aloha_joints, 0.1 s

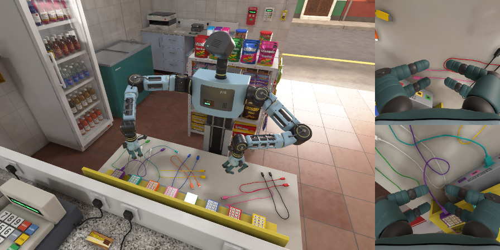R joints 102 69 -122 98 90 -69 -28, 461 -382 154, 1 -2 -100, 56 83 -1, 25, tips 19 -21 109, 19 21 109, -19 21 109, -19 -20 109. L joints 47 59 -73 129 61 -88 17, 333 186 114, -1 1 -100, -63 78 1, 25, tips 19 21 109, 19 -20 109, -19 -20 109, -19 20 109. Torso joints 780. Base. Camera 1124 197 1013, -75 -28 -61, -35 94 0
[0.822, 1.027, -1.277, 2.260, 1.060, -1.539, 0.300, 0.22, 0.019, 0.021, 0.109, 0.019, -0.020, 0.109, -0.019, -0.020, 0.109, -0.019, 0.020, 0.109, 1.788, 1.210, -2.122, 1.715, 1.574, -1.212, -0.488, 0.23, 0.019, -0.021, 0.109, 0.019, 0.021, 0.109, -0.019, 0.021, 0.109, -0.019, -0.020, 0.109, 0.780, 0.000, 0.000, 0.000]

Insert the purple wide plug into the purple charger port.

[0.761, 0.708, -1.276, 2.103, 0.924, -1.633, 0.926, 0.22, 0.019, 0.021, 0.109, 0.019, -0.020, 0.109, -0.019, -0.020, 0.109, -0.019, 0.020, 0.109, 1.793, 1.306, -2.115, 1.912, 1.500, -1.246, 0.162, 0.23, 0.019, -0.021, 0.109, 0.019, 0.021, 0.109, -0.019, 0.021, 0.109, -0.019, -0.020, 0.109, 0.780, 0.000, 0.000, 0.000]
